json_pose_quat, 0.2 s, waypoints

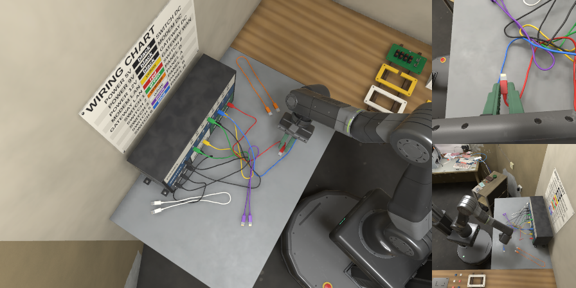R 509 46 833, -15 50 -85, 96 28 0, 12. Base. Camera 436 434 1878, 23 -20 -95, -68 -73 -1
{"arm": {"position": [0.509, 0.046, 0.833], "rotation": [0.217, -0.577, -0.771, -0.162], "gripper": 0.012}, "base": [0.000, 0.000, 0.000]}

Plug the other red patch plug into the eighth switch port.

{"arm": {"position": [0.529, 0.034, 0.842], "rotation": [0.190, -0.676, -0.687, -0.190], "gripper": 0.006}}
